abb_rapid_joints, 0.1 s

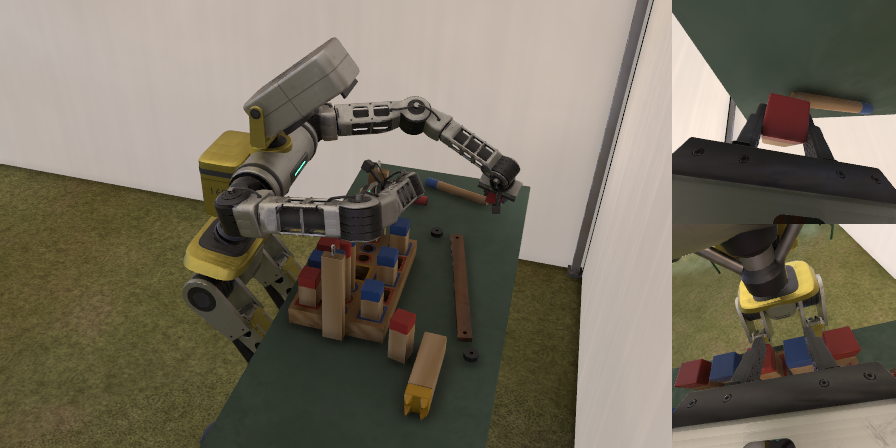R joints 103 10 -107 99 -21 85 -105, 206 20 185, -85 1 -53, 2 100 -1, 52. L joints 95 27 -123 51 -101 90 -77, 569 404 73, -9 63 -77, -97 12 21, 45. Torso joints 278. Base. Camera 641 -1367 1162, -25 78 -57, 95 30 0
T_ROB_R: MoveAbsJ [103.1,10.2,-107.1,99.0,-21.1,85.0,-105.1], vmax, fine, tool0;
T_ROB_R: g_MoveTo 51.6;
T_ROB_L: MoveAbsJ [95.0,26.9,-122.5,50.5,-100.7,90.4,-76.7], vmax, fine, tool0;
T_ROB_L: g_MoveTo 44.6;
Set_torso [278.1];
Set_base [0.0,0.0,0.0];

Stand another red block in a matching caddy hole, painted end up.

T_ROB_R: MoveAbsJ [109.9,16.7,-105.2,99.3,-20.1,91.3,-103.7], vmax, fine, tool0;
T_ROB_R: g_MoveTo 56.6;
T_ROB_L: MoveAbsJ [99.3,26.6,-119.6,57.6,-93.5,100.7,-85.1], vmax, fine, tool0;
T_ROB_L: g_MoveTo 32.0;
Set_base [0.1,0.0,0.0];
